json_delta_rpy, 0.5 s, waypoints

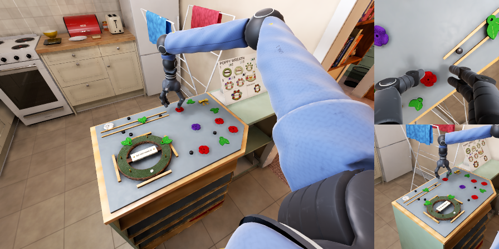R 905 -366 85, -1 1 -100, 73 69 0, 55, tips 0 -39 177, 15 38 178, -15 38 178. Base. Camera 131 -47 682, 64 -35 -68, -48 -88 0

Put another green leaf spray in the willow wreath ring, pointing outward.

{"arm": {"position": {"x": 50.3, "y": -135.3, "z": -15.7}, "rotation": {"roll": -0.5, "pitch": -0.6, "yaw": -27.9}, "grip": 0.37, "thumb": {"thumb_x": 0.0, "thumb_y": -0.5, "thumb_z": -0.1}, "index": {"index_x": 0.0, "index_y": -0.1, "index_z": 0.2}, "middle": {"middle_x": 0.0, "middle_y": 0.4, "middle_z": 0.1}}}
